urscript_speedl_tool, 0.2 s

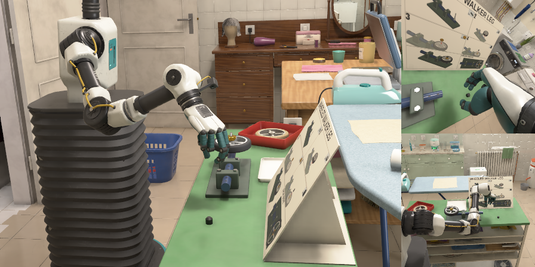R 13 443 1276, 0 100 1, 66 1 -75, 32, tips 15 23 124, 24 70 125, 6 70 125, -10 40 66, -21 39 59. Base. Camera 588, -1 29 96, 100 4 0

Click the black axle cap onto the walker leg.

speedl(in_tool([-0.188, 0.148, 0.007, 0.00, 0.00, 0.00]), a=5)
rq_move(170)
set_thumb([0.000, 0.000, 0.000])
set_index([0.000, 0.000, 0.000])
set_middle([0.000, 0.000, 0.000])
set_ring([0.000, 0.000, 0.000])
set_little([0.000, 0.000, 0.000])
set_base([0.000, 0.000, 0.00])
